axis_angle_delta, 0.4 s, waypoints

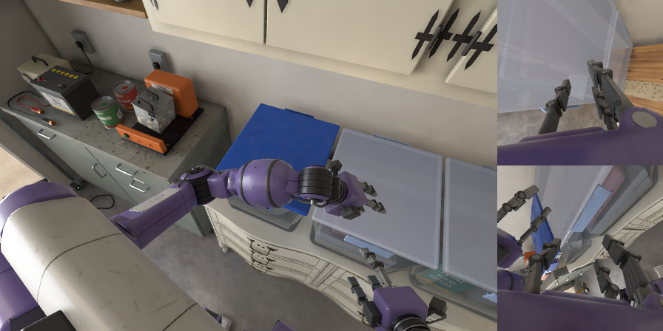R 347 -316 311, 69 39 -62, -54 -30 -79, 76. L 513 -280 343, 43 -61 -67, 37 -55 74, 40. Camera 91 -134 981, 51 28 -81, 44 -90 -4

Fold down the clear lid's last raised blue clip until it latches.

right position: -0.7 -1.4 2.2; rotation: 0.18 -0.98 -0.10 0.3
left position: -0.8 8.5 4.0; rotation: 0.21 0.63 -0.74 0.3
